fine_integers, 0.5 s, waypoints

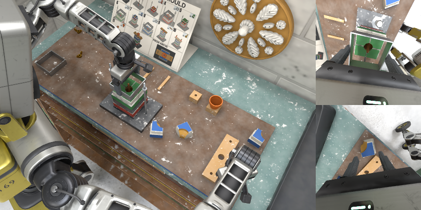R 471 -433 950, -1 0 -100, -93 38 1, 59. L 418 59 1037, 3 5 -100, -96 -28 -4, 97. Base. Camera 96 -516 1893, 34 42 -84, 78 -62 0
47145,-43326,94981,17531,-26018,-92,5900,41811,5909,103717,-24688,18477,172,9679,0,0,0

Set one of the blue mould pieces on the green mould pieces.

47165,-43366,94734,17520,-26043,-29,5900,41764,5857,102185,-24721,18451,111,8500,-2,3,3
